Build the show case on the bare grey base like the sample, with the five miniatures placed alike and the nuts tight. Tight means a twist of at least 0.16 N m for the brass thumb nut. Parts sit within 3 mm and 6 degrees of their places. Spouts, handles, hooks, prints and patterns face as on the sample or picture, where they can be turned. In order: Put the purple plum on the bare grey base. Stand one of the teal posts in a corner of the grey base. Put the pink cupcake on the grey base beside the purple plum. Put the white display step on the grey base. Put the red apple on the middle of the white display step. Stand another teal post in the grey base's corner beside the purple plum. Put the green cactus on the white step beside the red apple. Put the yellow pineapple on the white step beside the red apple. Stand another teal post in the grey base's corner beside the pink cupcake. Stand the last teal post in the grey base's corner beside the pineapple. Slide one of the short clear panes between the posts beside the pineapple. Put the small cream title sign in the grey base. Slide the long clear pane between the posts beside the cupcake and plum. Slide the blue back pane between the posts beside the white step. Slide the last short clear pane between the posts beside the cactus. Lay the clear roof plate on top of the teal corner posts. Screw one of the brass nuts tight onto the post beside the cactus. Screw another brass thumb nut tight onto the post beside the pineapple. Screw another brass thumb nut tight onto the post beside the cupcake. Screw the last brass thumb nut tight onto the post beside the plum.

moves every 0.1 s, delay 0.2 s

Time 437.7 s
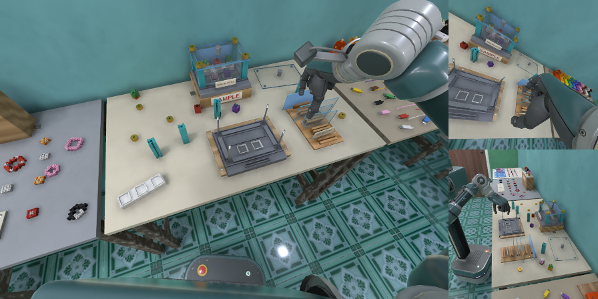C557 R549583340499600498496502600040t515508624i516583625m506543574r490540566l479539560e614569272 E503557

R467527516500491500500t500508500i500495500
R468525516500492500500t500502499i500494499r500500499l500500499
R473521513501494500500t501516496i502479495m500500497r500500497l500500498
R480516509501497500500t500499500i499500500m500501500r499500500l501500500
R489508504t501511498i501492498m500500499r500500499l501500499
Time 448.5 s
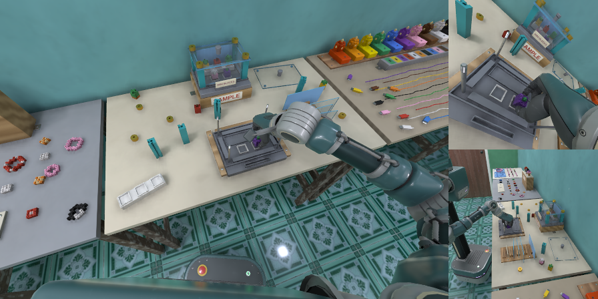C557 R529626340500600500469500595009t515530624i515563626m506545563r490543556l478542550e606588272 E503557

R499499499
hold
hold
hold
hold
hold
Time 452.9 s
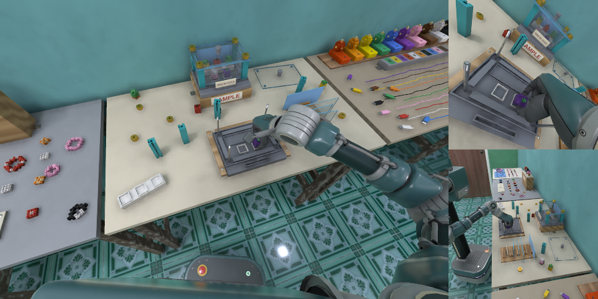C557 R528627339500600500470500595009t515531624i515565625m507544569r490540561l479539555e606588272 E503557

R499499499
Rm500500497r500501497l500501498
hold
R499500498
Rm500501499r500501499l500501499
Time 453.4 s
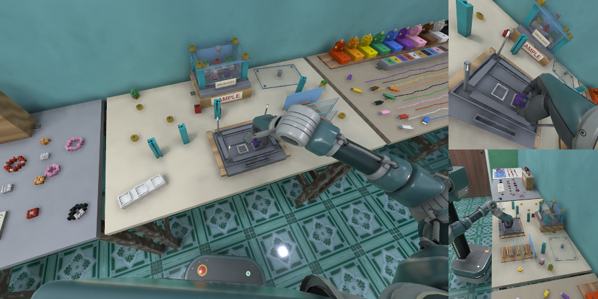C557 R528627339500600500470500595009t515531624i515565625m507544564r490541558l479540552e607588272 E503557

R500499498
R500499498
Rr500501499
hold
hold
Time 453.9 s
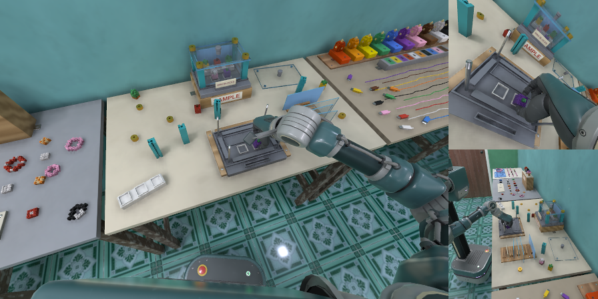C557 R529627339500600500470500595009t515531624i515565625m507545563r490542556l478541551e607587272 E503557

R499499499t501508498i501492498
Rt500502500i500498500
R499498499t500499500i500501500
R499498500t500499500i500501500
Rt500498500i500502500
Rt500498500i500502500
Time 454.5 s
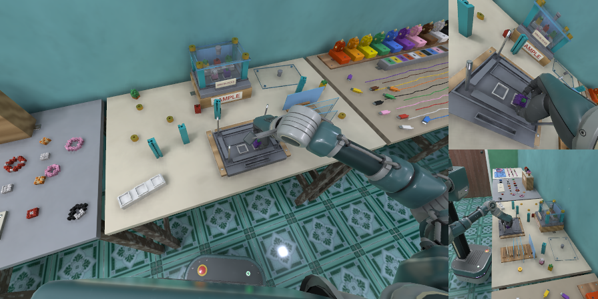C557 R529627339500600500470500595012t515529624i515567625m507545563r490542556l478541551e607587272 E503557

Rt500497500i500502500
Rt500496500m500499504r500499502l500499502
Rt500496500m500499505l501498503
R499499499m500500506r500498506l501498505
R499498499i500501500m500500506r500499504
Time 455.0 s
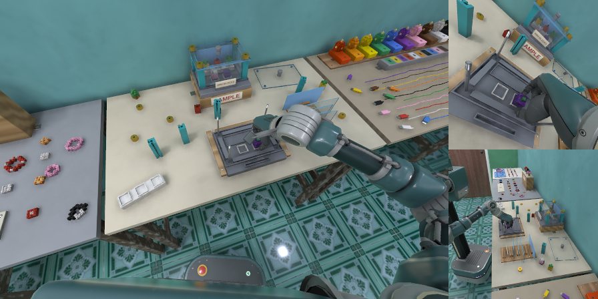C557 R529626339500600500470500595017t515525624i515570625m507544565r490542557l478541552e607587272 E503557

Rt500499500m500500502
Rm499500502r500500502l500500502
Rm499500502
Rm500499503r500500502l500500502
R499498499m500500502r500500502
R499491499m500500502r500500502l500500502
R499481500r500500502
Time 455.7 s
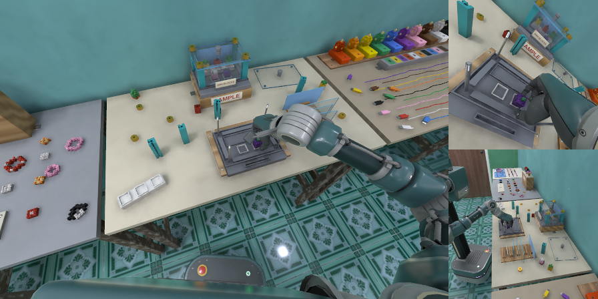C557 R529626339500600500470500595019t515523624i515571625m506543573r490540564l478539558e607587272 E503557

R501469501500502500500
R504460503500504500500
R513461510500506500500
R523468519500507499500
R531480526500508499500
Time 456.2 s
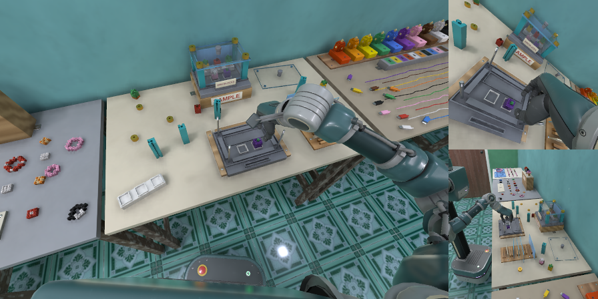C557 R530612340499600500474500597019t515523624i515571625m506543574r490540566l478539560e607583275 E503557

R534490530500510500500
R533495534500511500500
R531496537500511500500
R528496538501511500500e495495510
R527496539501512500500e493494513
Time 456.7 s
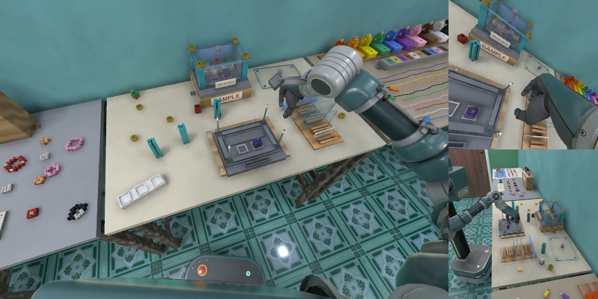C557 R547604357500600499491501600019t515523624i515571625m506543574r490540566l478539560e608577276 E503557

R526496540501512499500
R525496540501511499500
R524497540501511500500
R524496541501511500500
R524496541500510499500
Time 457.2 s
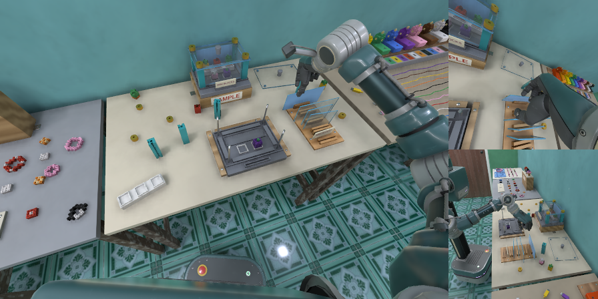C557 R562602378500600500513500599019t515523624i515571625m506543574r490540566l478539560e603575284 E503557

R523497541500509499500
R522502539501508499500
R519508534501507500500
R511513520
R503516507501502499500
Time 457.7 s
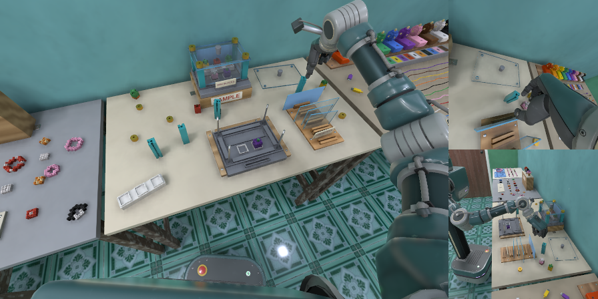C557 R576602400500600499530501596019t515523624i515571625m506543574r490540566l478539560e591571297 E503557

R500511500
hold
hold
hold
hold
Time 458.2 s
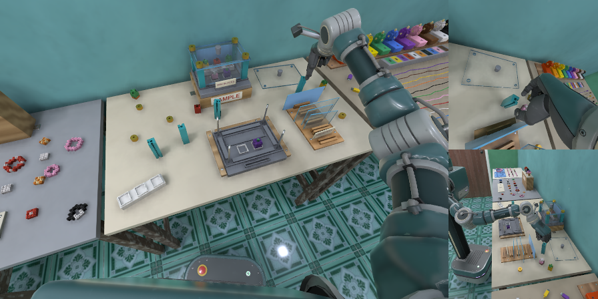C557 R578607404500600500532500595019t515523624i515571625m506543574r490540566l478539560e587571300 E503557

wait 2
R497506504
R496514509500499500500
R496520508
R498519503
R499512500
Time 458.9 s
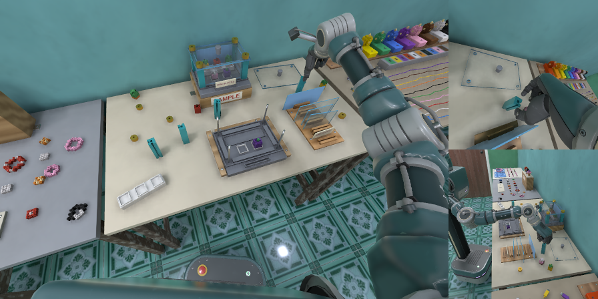C557 R577612407500600500531500595019t515523624i515571625m506543574r490540566l478539560e584572301 E503557

hold
hold
hold
Rt500504500i500495500
hold
Rt500504500i500495500
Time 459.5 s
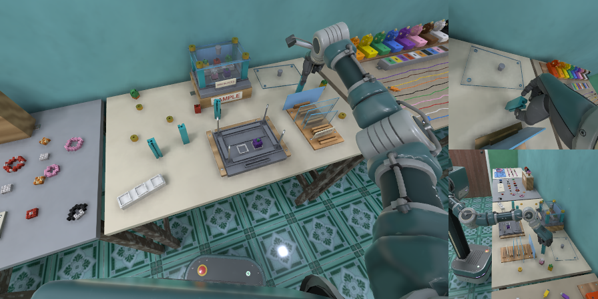C557 R577616407500600500531500595019t515523624i515571625m506543574r490540566l478539560e583574301 E503557

Rt500504500i500495500
Ri500495500
Rt500504500i500495500
Rt500501500i500498500
Rt501507498i501492497m500500498r500500499l501500499
